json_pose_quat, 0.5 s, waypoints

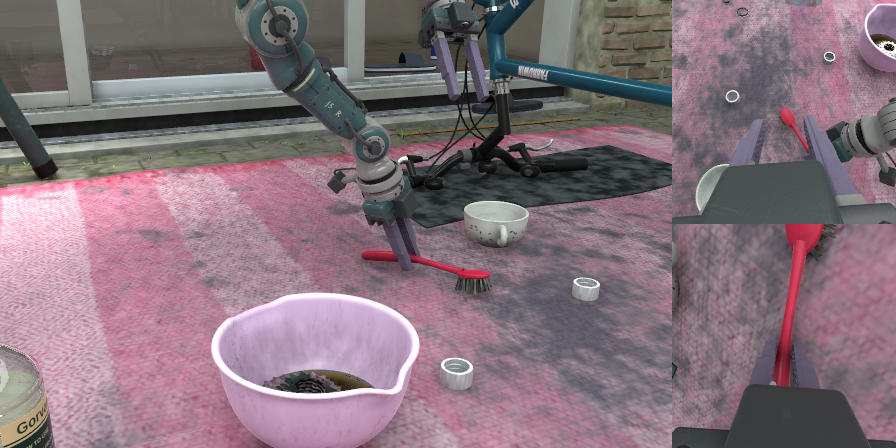R 190 55 29, 22 35 -91, -21 -89 -39, 16. L 257 107 294, 40 -51 -76, -70 -70 11, 40. Camera 478 -952 470, -36 87 -35, 92 38 0
{"right": {"position": [0.190, 0.055, 0.029], "rotation": [0.191, -0.969, 0.127, -0.087], "gripper": 0.016}, "left": {"position": [0.257, 0.107, 0.294], "rotation": [0.177, 0.874, -0.341, 0.296], "gripper": 0.040}}

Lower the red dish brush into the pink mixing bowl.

{"right": {"position": [0.191, 0.026, 0.078], "rotation": [0.196, -0.963, 0.167, -0.079], "gripper": 0.000}, "left": {"position": [0.257, 0.106, 0.294], "rotation": [0.177, 0.875, -0.342, 0.295]}}
